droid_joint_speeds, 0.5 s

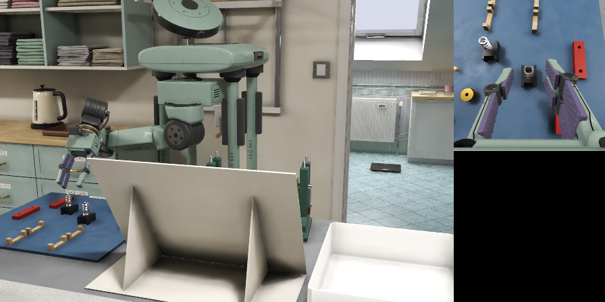R joints 98 77 -64 137 -100 81 28, 640 -171 957, 67 7 -74, 11 -99 0, 46. Torso joints 615. Base. Camera 1814 731 1358, -92 -33 -22, -34 94 -1

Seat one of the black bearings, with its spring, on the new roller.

[0.10, -0.18, -0.28, 0.08, -0.25, -0.09, -0.08, 0.62, 0.000, 0.000, 0.000, 0.000]
